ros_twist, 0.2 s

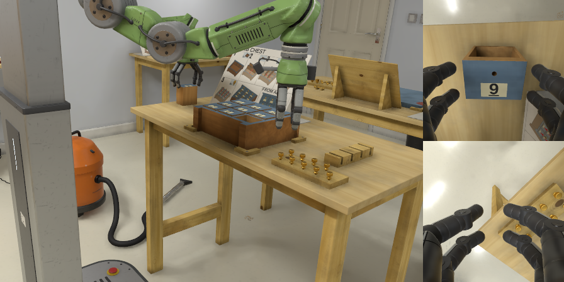R 325 -512 174, 0 1 -100, 71 70 0, 23, tips 18 -19 147, 18 19 147, -18 19 147, -18 -19 147. L 624 336 93, 0 0 -100, 100 -6 0, 87, tips 18 51 146, 18 -51 147, -18 -51 147, -18 51 147. Base. Camera -399 -1126 435, 59 74 -32, 79 -62 4

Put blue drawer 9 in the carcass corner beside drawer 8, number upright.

right_twist: {linear: {x: 0.000, y: 0.000, z: 0.000}, angular: {x: 0.00, y: 0.00, z: 0.00}}
right_gripper: {position: 0.022}
right_thumb: {thumb_x: 0.000, thumb_y: 0.000, thumb_z: 0.000}
right_index: {index_x: 0.000, index_y: 0.000, index_z: 0.000}
right_middle: {middle_x: 0.000, middle_y: 0.000, middle_z: 0.000}
right_ring: {ring_x: 0.000, ring_y: 0.000, ring_z: 0.000}
left_twist: {linear: {x: 0.003, y: 0.001, z: -0.031}, angular: {x: 0.00, y: 0.00, z: 0.00}}
left_gripper: {position: 0.087}
left_thumb: {thumb_x: 0.000, thumb_y: 0.000, thumb_z: 0.000}
left_index: {index_x: 0.000, index_y: 0.000, index_z: 0.000}
left_middle: {middle_x: 0.000, middle_y: 0.000, middle_z: 0.000}
left_ring: {ring_x: 0.000, ring_y: 0.000, ring_z: 0.000}
cmd_vel: {linear: {x: 0.000, y: 0.000}, angular: {z: 0.00}}
